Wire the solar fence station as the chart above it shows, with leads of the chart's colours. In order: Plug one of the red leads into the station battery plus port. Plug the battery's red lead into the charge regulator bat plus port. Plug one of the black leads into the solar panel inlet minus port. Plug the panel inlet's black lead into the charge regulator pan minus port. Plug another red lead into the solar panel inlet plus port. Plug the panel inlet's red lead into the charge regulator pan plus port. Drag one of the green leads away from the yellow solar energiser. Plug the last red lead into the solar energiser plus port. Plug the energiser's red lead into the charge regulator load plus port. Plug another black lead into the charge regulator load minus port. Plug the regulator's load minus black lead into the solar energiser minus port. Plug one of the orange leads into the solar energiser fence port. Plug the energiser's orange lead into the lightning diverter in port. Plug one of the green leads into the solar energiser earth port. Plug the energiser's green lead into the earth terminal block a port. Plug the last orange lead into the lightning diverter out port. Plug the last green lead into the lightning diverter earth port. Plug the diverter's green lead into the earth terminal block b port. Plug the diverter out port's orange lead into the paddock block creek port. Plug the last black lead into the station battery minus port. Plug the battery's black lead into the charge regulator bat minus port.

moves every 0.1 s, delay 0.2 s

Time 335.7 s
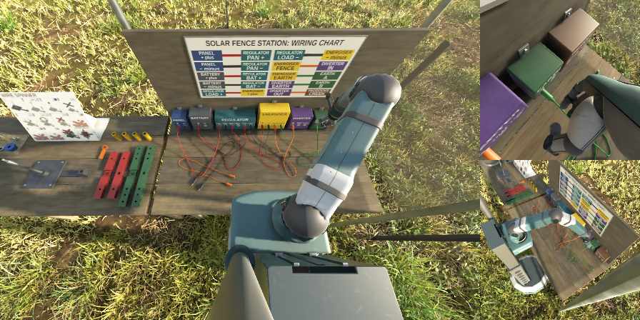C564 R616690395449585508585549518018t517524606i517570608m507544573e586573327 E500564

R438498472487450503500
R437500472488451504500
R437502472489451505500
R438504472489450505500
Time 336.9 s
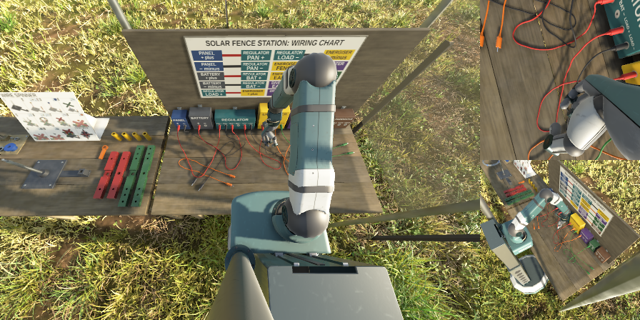C564 R544691359538563432452576544018t517524606i517570608m507544574e546564332 E500564

R450511475488452509500
R451511475488453509500
R451512475486453509500
R452511476485453509500
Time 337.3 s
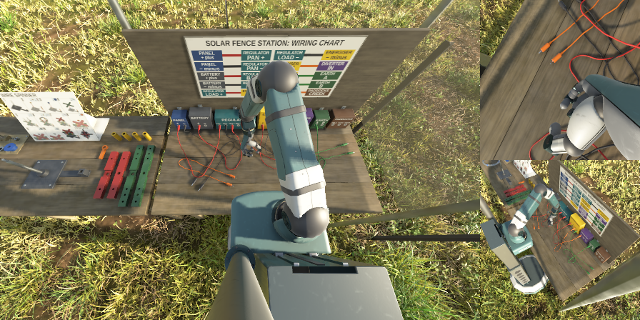C564 R523695350569561461430571488018t517524606i517570608m507544574e526568332 E500564

R453512476483453509500
R455513477483456508500
R464512482485464507500
R474509487488473505500
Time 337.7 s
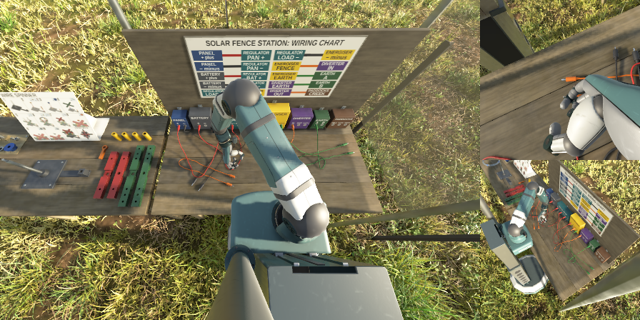C564 R505699342576565493446556437018t517524606i517570608m507544574e505575327 E500564

R479508489489477505500
R480508489489478504500
R480509489488479504500
R481509490488479504500
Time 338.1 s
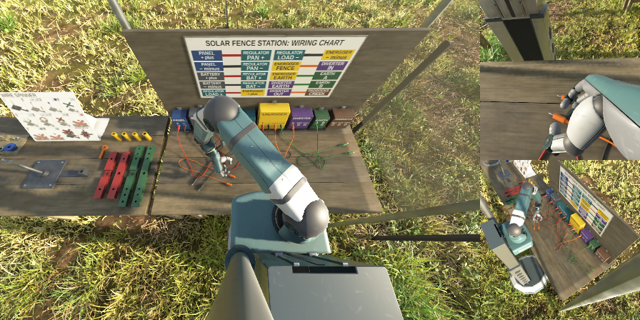C564 R490704335567573514480536409018t517524606i517570608m507544574e492583321 E500564

R483509491487480504500
R484510490487481504500
R488510493488484503500
R493509495489487503500
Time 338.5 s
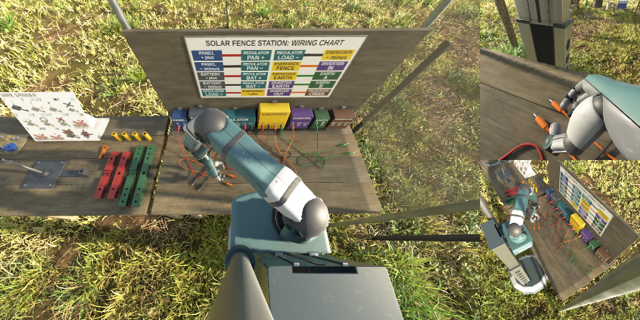C564 R481708331558579519507518402018t517524606i517570608m507544574e485589317 E500564

R497508497490489503500
R498508497491490503500
R499505498494494502500
hold
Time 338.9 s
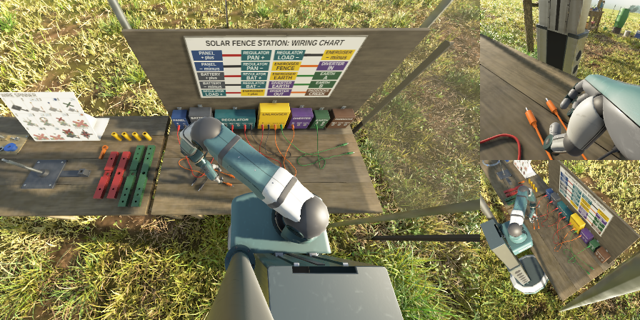C564 R478712329551585517526503403018t517524606i517570608m507544574e481595315 E500564

R500500500
hold
R500500500
hold
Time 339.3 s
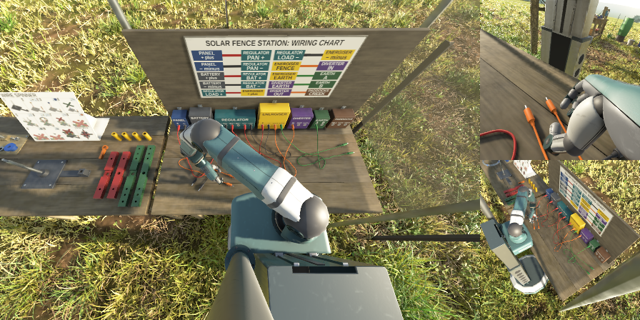C564 R478713328549586515529500404018t517524606i517570608m507544574e481597315 E500564

R506501501500502500500
R517504503500504500500
R528509506500507500500
R536516508500509500500
R532521506500508500500
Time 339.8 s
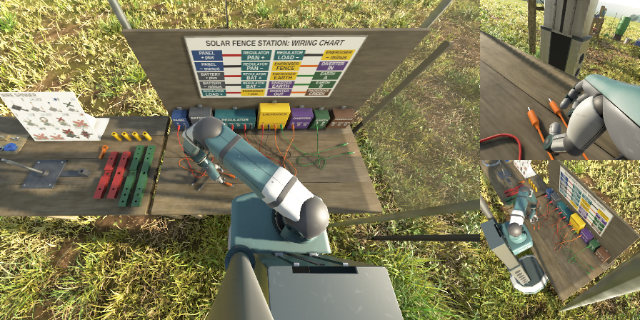C564 R482714329550586514526501403018t517524606i517570608m507544574e482597317 E500564

R519522503500505500500
R508518501
R502513500
R500508500
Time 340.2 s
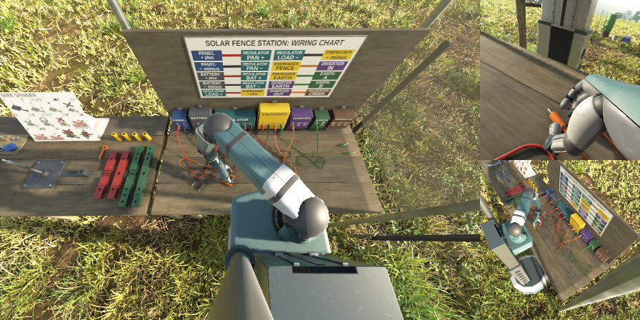C564 R493723331551586508516500401018t517524606i517570608m507544574e488601324 E500564

hold
hold
hold
hold
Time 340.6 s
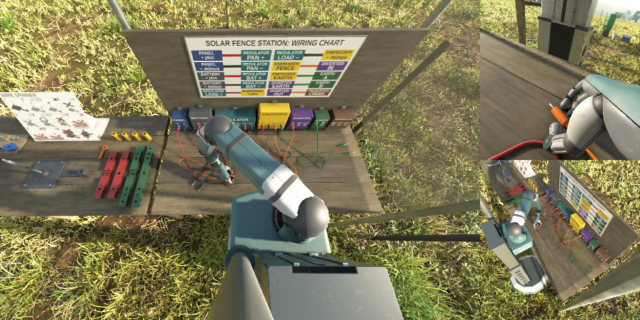C564 R493726331551586508516500401018t517524606i517570608m507544574e488604324 E500564

R500501500
R500502500
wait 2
R500502500
R500503500
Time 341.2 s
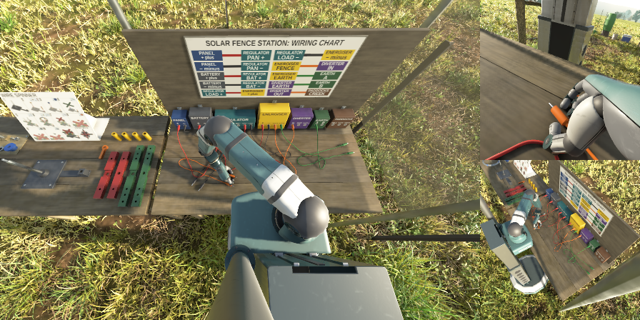C564 R493726331551586509516500401018t517524606i517570608m507544574e488604324 E500564

hold
hold
Ri499500500
Rt500505500i500495500
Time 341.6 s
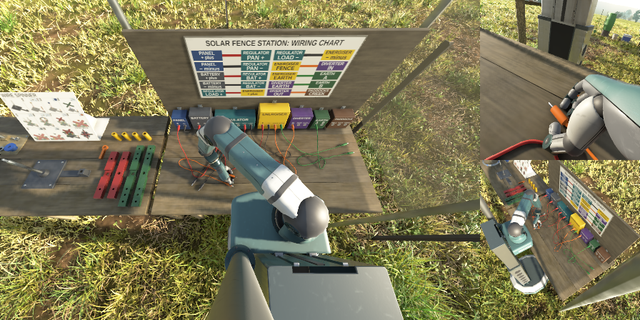C564 R493726331551586509516501401018t518524606i517569607m507544574e488605324 E500564

hold
hold
Ri500496501
Rt499503500i500496501
Rt499499500i501495501
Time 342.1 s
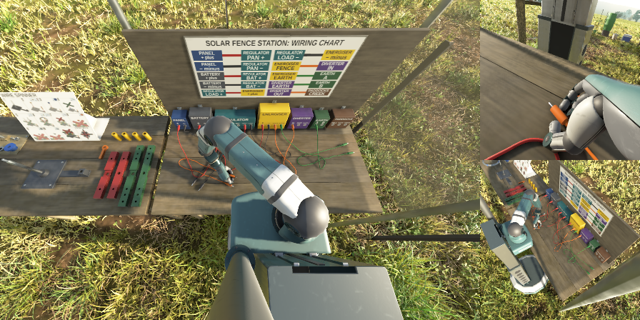C564 R493726331551586509516501401013t518527607i518565607m507544574e488605324 E500564

Rt499498500i501495500
Ri500495500
Rt499498500i500495500
Ri500495500
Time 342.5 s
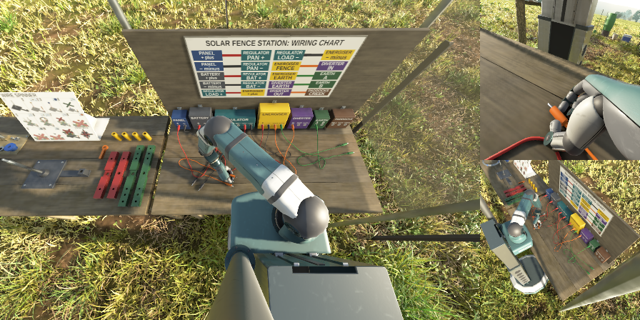C564 R493726331551586509516500401010t518528606i518560608m507544574e488605324 E500564

Rt500504499i501497498m500500499
Rt501514495i503489493m500500497
Rt502523490i504482487
Rt502524488i505480486m500500497
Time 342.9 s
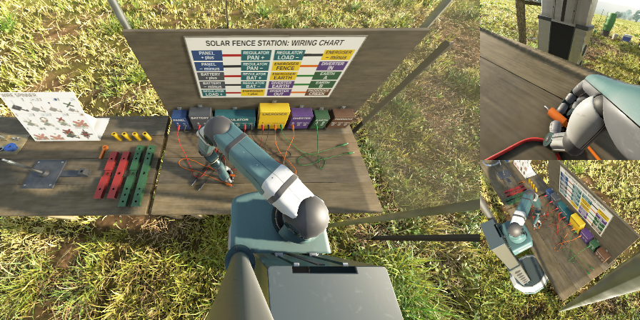C564 R493726331551586509516501401008t518527606i519556607m507544574e488605324 E500564

R501498499m500500497
R501493499t502522488i505478485m500500497
R512485499503505499500i505478485m500500497
R531477496508514496500t502517490i504481487m500500497
